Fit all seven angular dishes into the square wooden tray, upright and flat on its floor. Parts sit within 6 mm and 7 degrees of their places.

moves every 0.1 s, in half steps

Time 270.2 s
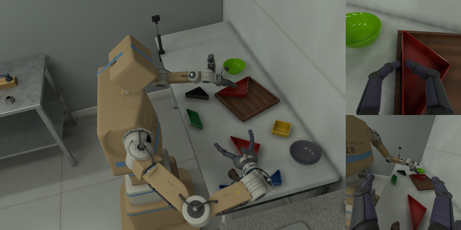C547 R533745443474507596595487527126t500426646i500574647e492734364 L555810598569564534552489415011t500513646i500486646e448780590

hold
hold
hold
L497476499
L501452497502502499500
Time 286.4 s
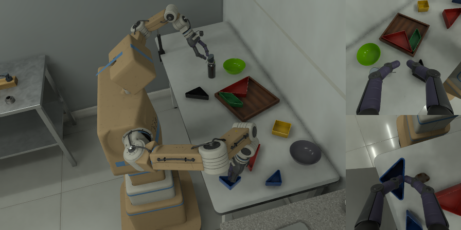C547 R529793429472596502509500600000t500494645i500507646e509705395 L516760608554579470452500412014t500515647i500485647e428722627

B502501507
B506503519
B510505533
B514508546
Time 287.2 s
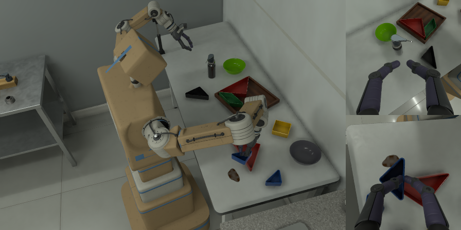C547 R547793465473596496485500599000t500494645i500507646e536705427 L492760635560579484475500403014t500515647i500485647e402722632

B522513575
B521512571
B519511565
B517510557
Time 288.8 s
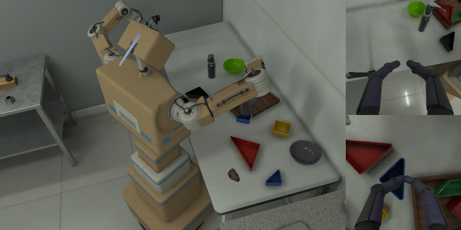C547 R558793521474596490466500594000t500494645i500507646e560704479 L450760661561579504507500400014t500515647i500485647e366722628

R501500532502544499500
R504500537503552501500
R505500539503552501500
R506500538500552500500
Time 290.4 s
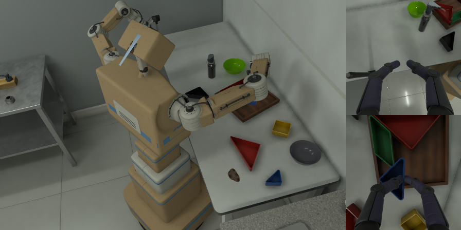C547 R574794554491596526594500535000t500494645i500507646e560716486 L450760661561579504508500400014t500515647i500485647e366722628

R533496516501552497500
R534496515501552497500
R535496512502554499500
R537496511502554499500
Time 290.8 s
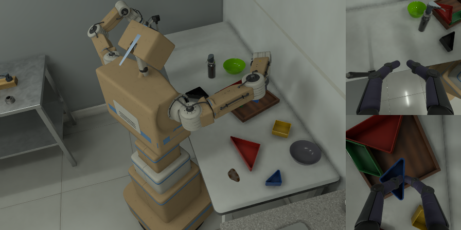C547 R582794557502596528600499496000t500494645i500507646e558718490 L450760661561579504507500400014t500515647i500485647e366722628

R535496507501552497500
R532500502501550497500
R531502498500552500500
R527504495500552500500
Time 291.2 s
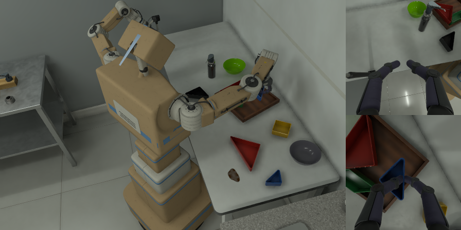C547 R591793559513596525591499458000t500494645i500507646e555726497 L450760661561579504508500400014t500515647i500485647e366722628

R525506495499552498500
R524508490499552498500
R522510489499550498500e491538508
R519512489501544497500e496542500
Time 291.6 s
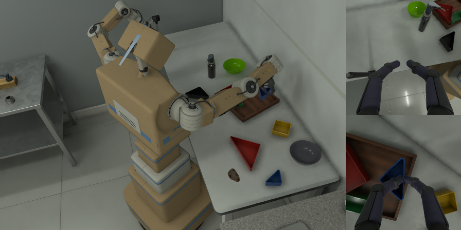C547 R596796558521596518568499426000t500494645i500507646e552731501 L450760661561579504507500400014t500515647i500485647e366721628

R513516487499538498500e494538501
R511514491499528498500e494532501
R505506492501516497500
R500500496
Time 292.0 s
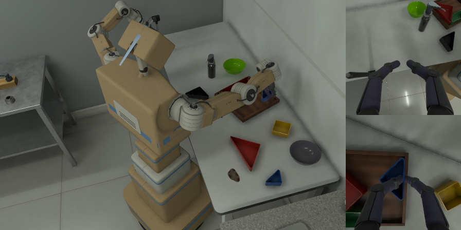C547 R599799557525596512550498414000t500494645i500507646e551738500 L450760661561579504507500400014t500515647i500485647e366722628

hold
hold
R498496497
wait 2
R496496498
hold
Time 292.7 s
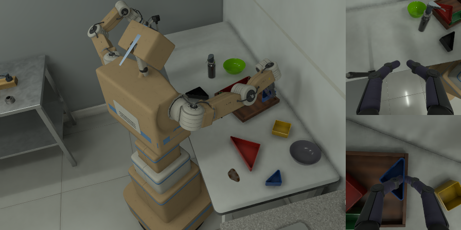C547 R599799557526596512550498414000t500494645i500507646e551738500 L450760661561579504507500400014t500515647i500485647e366722628

R497496495
hold
hold
R497504495499500498500
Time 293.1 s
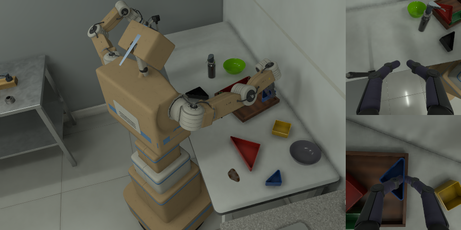C547 R599799557526596512550498413000t500494645i500507646e551739500 L450760661561579504507500400014t500515647i500485647e366722628

R497512495498500497500e495524499
R497520495e492536495
R498526497e491536496
R498530497502500499500e492532495
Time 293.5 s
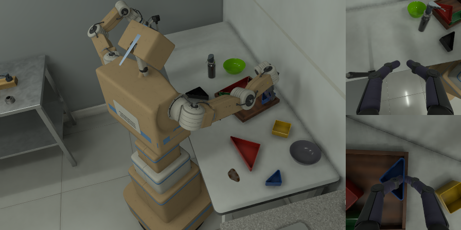C547 R599803556527596511550496414000t500494645i500507646e550745499 L450760661561579504507500400014t500515647i500485647e366722628

R496530498e492530495
R498526497e492524495
R498520497e493516497
Re497508499
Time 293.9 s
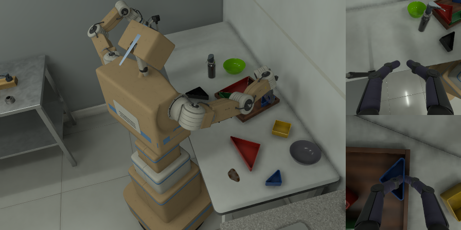C547 R599810557527596511550496413000t500494645i500507646e548750498 L450760661561579504507500400014t500515647i500485647e366721628

R498500497
hold
hold
Rt500513493i500480489
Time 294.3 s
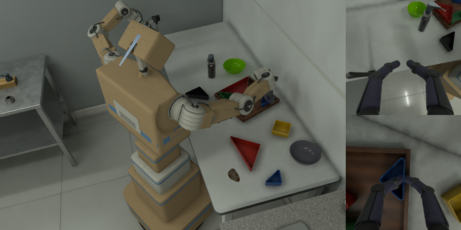C547 R599810557527596512550496414000t500494645i500507646e548751498 L450760661561579504507500400014t500515647i500485647e366722628

Rt500501500i500499500
Rt500498500i500502500
Rt500496500i500504500
Rt500494499i500505499
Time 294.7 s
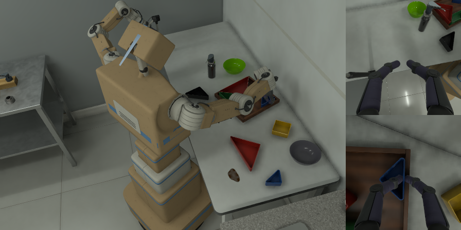C547 R599810557527596512550496413002t500491645i500510647e548751498 L450760661561579504507500400014t500515647i500485647e366722628

Rt500493500i500505500
Rt500496500
Rt500498501
hold
hold
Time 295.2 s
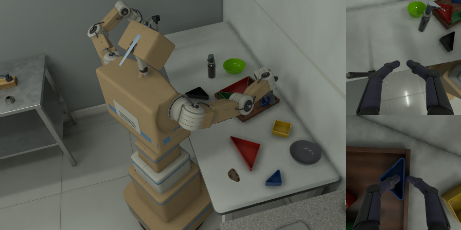C547 R599810557527595512550496413013t500485646i500514646e548751498 L450760661561579504507500400014t500515647i500485647e366722628

R495478499 L499508487
R490454503501498497500e492500510 L497522476
R491432512502494492500e485508514 L493536469
R496420521503490486500e487500517 L492550463
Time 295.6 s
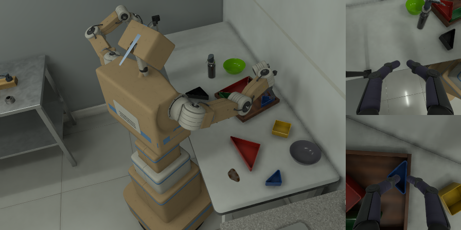C547 R598800559531594514553495415013t500485646i500515646e547752499 L449767656561579505508500400014t500515647i500485647e362723626

R507408528505482481500e498482515 L493564460
R519396533507474473500e506470510 L494572459
R527392530506468466500e514464503 L496572465
R528392528504464463500e517462497 L495566473
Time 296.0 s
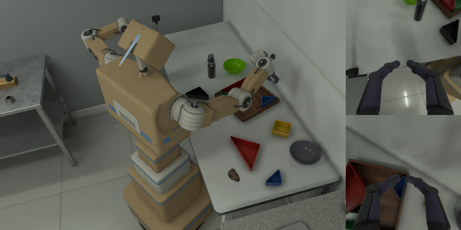C547 R603777567546585525567485427013t500485646i500515646e547747502 L448783649561579504507500400014t500515647i500485647e356725622

R524394525501460462500e518460494 L495556480
R520398523498456462500 L496542486
R512410516493452460500 L498522492
R505424509487450463500 L500504496
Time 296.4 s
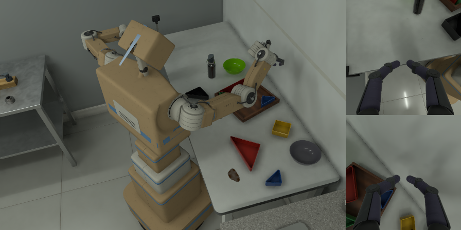C547 R607757573558571540580461454013t500485646i500515646e551740499 L447791647561579504507500400014t500515647i500485647e355726622

R497446499483450468500
R492464491481450472500
R488482479477452477500
R484496472476454479500e523478465
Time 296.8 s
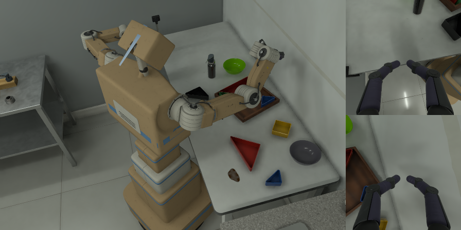C547 R605750571555566551579440493014t500485646i500515646e554737495 L448791647562579504507500400014t500515647i500485647e354726621

R484504472479462484500e537446441
R488518465480472493500e535444437
R490526459480478498500e522460452
R488524465483478499500e516476460
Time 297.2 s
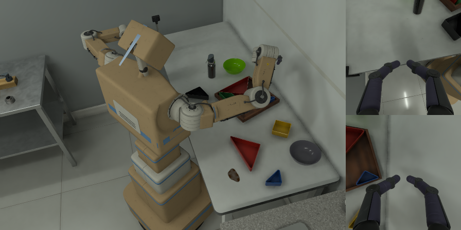C547 R602754565549570552573435518014t500485646i500515646e561729483 L447791647562579504507500400014t500515647i500485647e354726621

R487526459481476500500e512478462
R481546437473468502500e515482447
R474562418468464505500e514482438
R471566408467466508500e511484436
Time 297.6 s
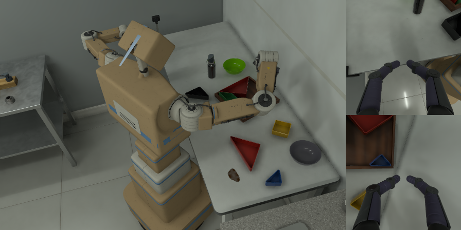C547 R598766550537580546566442548014t500485646i500515646e564725471 L447791647561579504507500400014t500515647i500485647e354726621

R469564409471468510500e507480433
R466564408473472514500e503476435
R465564407475474517500e500476444 Le505504501
R461560407476476519500e497474448 Le502502503
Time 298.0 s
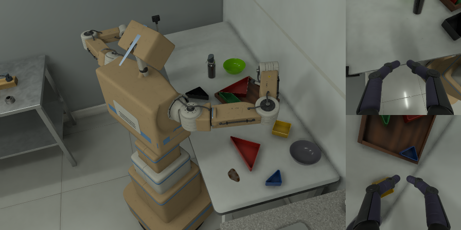C547 R591779533523590537559457568014t500485646i500515646e565720456 L447791647561579504507500400014t500515647i500485647e355726622

R458556406477478520500e495476452
R455552408480480521500e492480458
R450550411482482525500e493484460
R445546412483484526500e492488463
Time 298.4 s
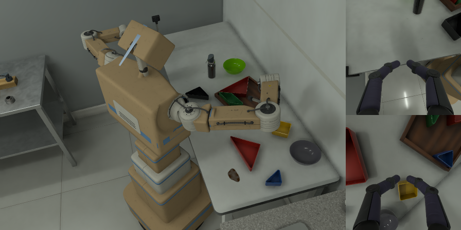C547 R580791513503597525553477582014t500485646i500515646e563716445 L447791647561579504507500400014t500515647i500485647e355726622

R442544414485484525500e491496466
R440540419488484526500
R445532430489488525500
R453524444492490521500
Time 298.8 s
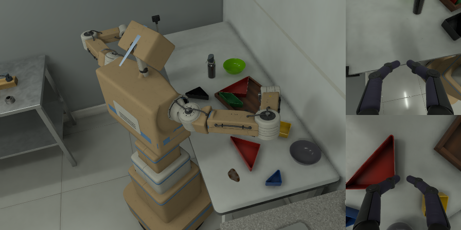C547 R566801494480597514545496589014t500485646i500515646e561718436 L448791647561579504507500400014t500515647i500485647e355726622

R463516461495494515500
R480508482498498508500
hold
R499498498
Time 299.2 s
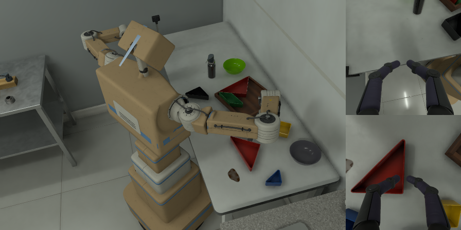C547 R562803490475596512543500590014t500485646i500515646e561719434 L448791647561579504507500400014t500515647i500485647e355726622

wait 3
R500498500 L497498499
R501500502 L496498500
hold
R499498498
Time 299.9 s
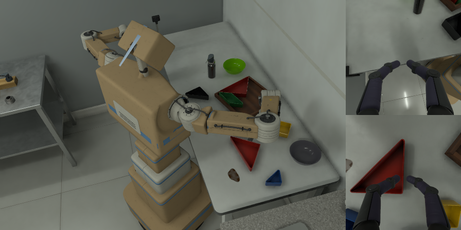C547 R562803491475596512544500590014t500485646i500515646e561719435 L447791647561579504507500400014t500515647i500485647e354726621

hold
hold
R499508498
R499524498
R499534498
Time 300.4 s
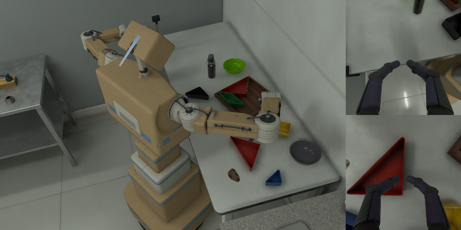C547 R562807491475596512543500590014t500485646i500515646e561721435 L447791647561579504508500400014t500515647i500485647e354726621

R499536498
R499530498500500500500
R499522498
R499510498
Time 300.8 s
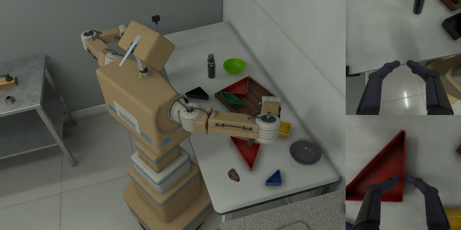C547 R562813491475596512543500590014t500485646i500515646e562723436 L447791647561579504507500400014t500515647i500485647e354726621

R499502498
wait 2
Rt500502500i500498500
Rt500505500i500495500
Rt500505500
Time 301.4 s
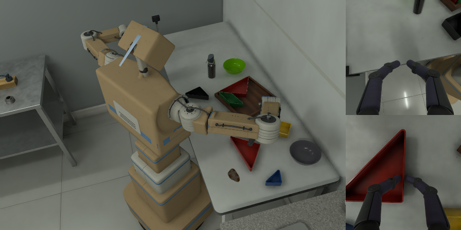C547 R562814491475596512543500590010t500487646i500513647e562724436 L447791647561579504508500400014t500515647i500485647e354726621

Rt500505500i500495500
Rt500505500i500495500
Rt500505500i500495500
Rt500502499i500497499
Rt500512494i500482491
Rt500521487i500469480
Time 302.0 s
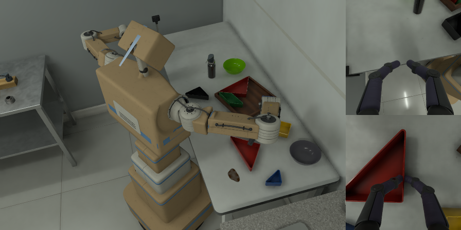C547 R562813491475596512543500590000t500492646i500508647e562724436 L447791647561579504507500400014t500515647i500485647e354726621

Rt500526483i500463473
Rt500525484i500464474
R499486498
R499470498
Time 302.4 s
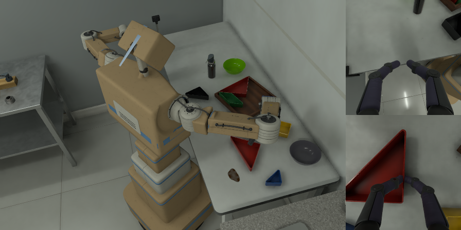C547 R562813490475596512544500590000t500494645i500507646e562723436 L447791647561579504507500400014t500515647i500485647e354726621

R498450501i500464475
R497436499
R499422498e496460498
R499412498e494442501
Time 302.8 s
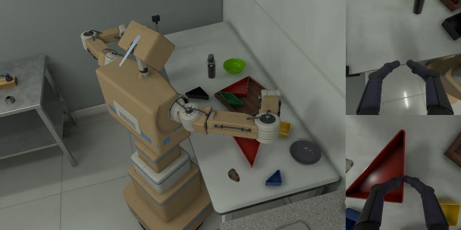C547 R562800491475596513544499590000t500494645i500507646e561718434 L447791647561579504507500400014t500515647i500485647e354726621

R499412498e492440502
R499416498e490444503
R497428499e491450508
R497444499e492458510
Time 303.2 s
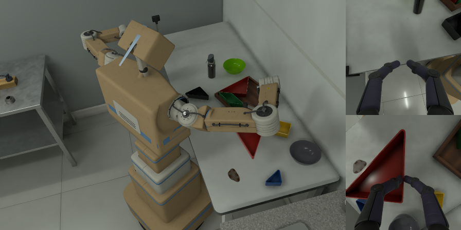C547 R562782491475596513544499590000t500494645i500507646e558706433 L447791647561579504507500400014t500515647i500485647e354726621

R499464498
R499484498
hold
hold
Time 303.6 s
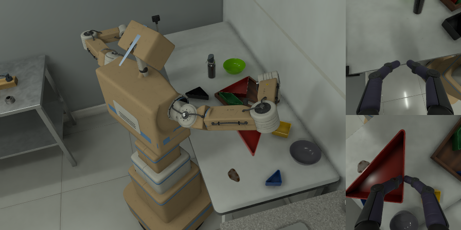C547 R562778491475596512543500590000t500494645i500507646e557703433 L447791647561579504507500400014t500515647i500485647e354726621

B500502501
B501509501
B502520500
B503531500
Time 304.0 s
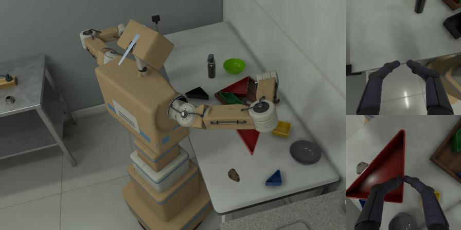C547 R560779494475596513543500590000t500494645i500507646e555703437 L445791650561579505508500400014t500515647i500485647e352726625

B504542501
B505552501
B506559500
B506561500
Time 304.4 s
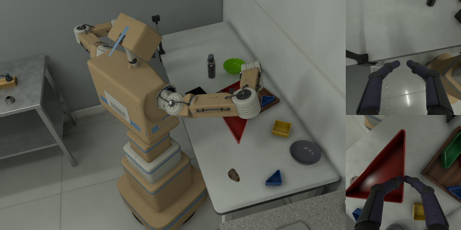C547 R546778512475596512543500590000t500494645i500507646e542703455 L431791668561579505508500400014t500515647i500485647e338726642

B506563501
B506562501
B506557501
B505549501
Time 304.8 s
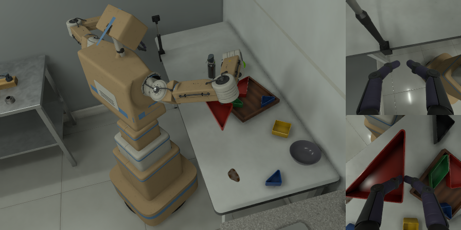C547 R530778534475596512543500590000t500494645i500507646e526703476 L414791689562579505508500400014t500515647i500485647e322726663

B504541500
B502529500
B501518500
hold
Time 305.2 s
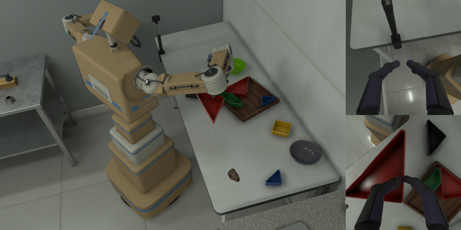C547 R522778544475596512543500590000t500494645i500507646e518703487 L406791700562579505508500400014t500515647i500485647e314726674

hold
hold
hold
hold
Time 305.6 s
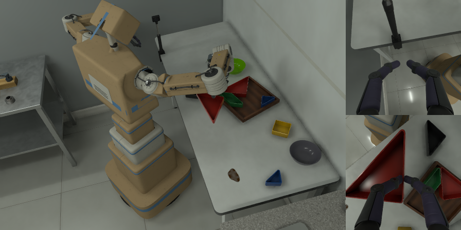C547 R522778544475596512543500590000t500494645i500507646e517703487 L406791700561579505508500400014t500515647i500485647e314726674

hold
hold
R505498501500490500500
R512500505498480501500
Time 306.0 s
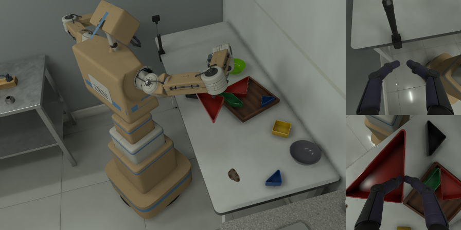C547 R522778544475596512542500591000t500494645i500507646e518703488 L406791700561579505508500400014t500515647i500485647e314726674

R518500508498472501500
R522500510498462501500
R527502514497454499500e505470571
R530504515499450498500e500464582
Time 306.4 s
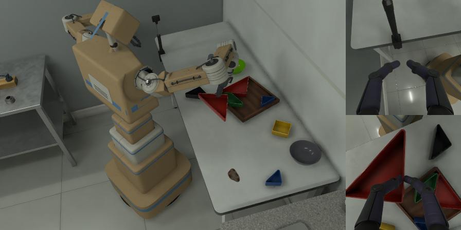C547 R528779547472596503514501599000t500494645i500507646e520698500 L406791700561579505508500400014t500515647i500485647e314726674

R533502516499448498500
R534502515497448499500
R532504514497448499500
R533504516499446498500
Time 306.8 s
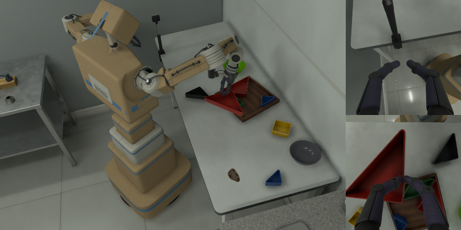C547 R535781550473596490475502597000t500494645i500507646e519695518 L406791700561579505508500400014t500515647i500485647e314726674

R532504514498446497500
R532504514498446497500
R532504514498448497500
R532504514498448497500
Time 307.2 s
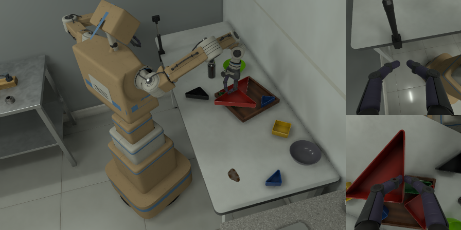C547 R542782553479596481442504582000t500494645i500507646e517696533 L406791700561579505508500400014t500515647i500485647e313726674

R532504514499446498500
R532504514499446498500
R530506512498446497500
R530506512498446497500
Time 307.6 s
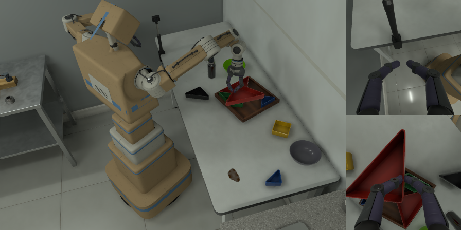C547 R550784557491596473412505548000t500494645i500507646e515702543 L406791700561579505508500400014t500515647i500485647e313726674

R530504512498448497500
R530504512500448496500
R530504512501446497500
R530506512501448497500
